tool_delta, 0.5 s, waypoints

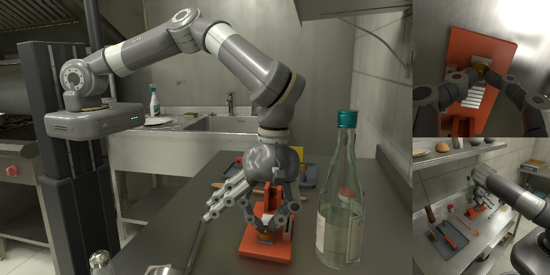R 110 327 527, -7 100 0, -99 -7 12, 8, tips 0 -17 176, 30 125 157, 0 15 178, -30 125 157. Camera 389, -1 25 97, 100 5 0

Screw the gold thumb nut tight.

R500499506500506409501t500500500i500500500m500500500r500499501
